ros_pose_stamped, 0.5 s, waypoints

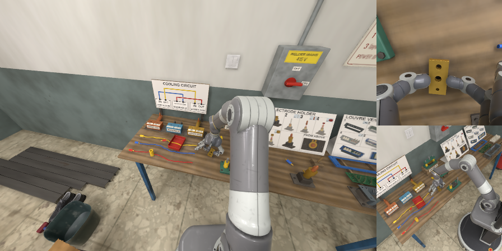R 612 -29 22, 1 1 -100, 52 85 1, 26, tips 0 -27 158, 30 111 168, 0 22 160, -30 111 168. Base. Camera 26 154 745, 78 -2 -63, -3 -100 0
pose: {position: {x: 0.6125, y: -0.0294, z: 0.0216}, orientation: {x: 0.270, y: 0.963, z: 0.004, w: 0.002}}
gripper: {position: 0.0258}
thumb: {thumb_x: 0.0000, thumb_y: -0.0272, thumb_z: 0.1583}
index: {index_x: 0.0303, index_y: 0.1111, index_z: 0.1682}
middle: {middle_x: 0.0000, middle_y: 0.0219, middle_z: 0.1596}
ring: {ring_x: -0.0303, ring_y: 0.1109, ring_z: 0.1683}
base: {forward: 0.0000, left: 0.0000, turn_left: 0.000}

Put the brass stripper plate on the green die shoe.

pose: {position: {x: 0.6069, y: -0.0348, z: 0.1379}, orientation: {x: 0.231, y: 0.973, z: 0.001, w: -0.001}}
gripper: {position: 0.0110}
thumb: {thumb_x: 0.0000, thumb_y: -0.0112, thumb_z: 0.1503}
index: {index_x: 0.0303, index_y: 0.1094, index_z: 0.1695}
middle: {middle_x: 0.0000, middle_y: -0.0006, middle_z: 0.1481}
ring: {ring_x: -0.0303, ring_y: 0.1073, ring_z: 0.1704}
base: {forward: 0.0002, left: 0.0000, turn_left: 0.000}
